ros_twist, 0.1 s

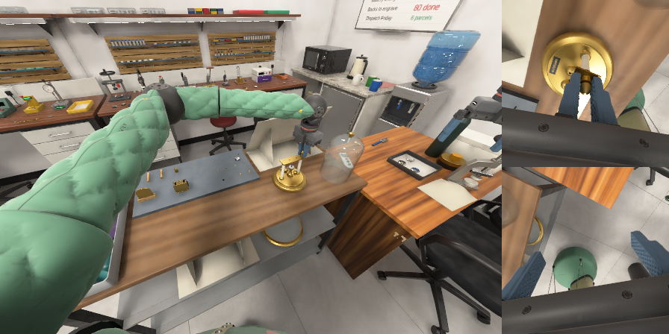R 617 -624 322, 1 0 -100, -40 -91 0, 110. L 761 -188 151, 0 0 -100, -78 -62 0, 14. Base. Head 4 41. Camera 148 -2 602, 75 5 -66, 7 -100 -1

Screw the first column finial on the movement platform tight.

right_twist: {linear: {x: 0.000, y: 0.000, z: 0.000}, angular: {x: 0.00, y: 0.00, z: 0.00}}
right_gripper: {position: 0.110}
left_twist: {linear: {x: 0.000, y: 0.000, z: 0.000}, angular: {x: 0.03, y: -0.01, z: -0.32}}
left_gripper: {position: 0.024}
cmd_vel: {linear: {x: 0.000, y: 0.000}, angular: {z: 0.00}}
head: {pan: 0.00, tilt: 0.00}
